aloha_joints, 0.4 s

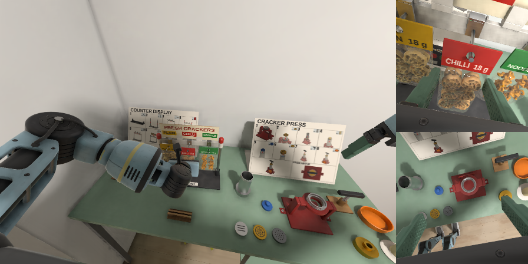R joints 94 66 -51 115 -93 108 -135, 431 -364 395, 31 -1 -95, 0 -100 1, 110. L joints 104 28 -121 114 -164 79 116, 543 130 177, 87 6 -50, 7 -100 0, 63. Torso joints 497. Base. Camera 127 14 638, 80 13 -59, 17 -99 0
[1.812, 0.485, -2.115, 1.988, -2.870, 1.373, 2.026, 0.57, 1.645, 1.159, -0.892, 2.015, -1.631, 1.885, -2.356, 1.00, 0.497, 0.000, 0.000, 0.000]

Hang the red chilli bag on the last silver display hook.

[1.812, 0.486, -2.114, 1.988, -2.869, 1.373, 2.025, 0.80, 1.645, 1.160, -0.892, 2.015, -1.631, 1.885, -2.356, 1.00, 0.497, 0.000, 0.000, 0.000]
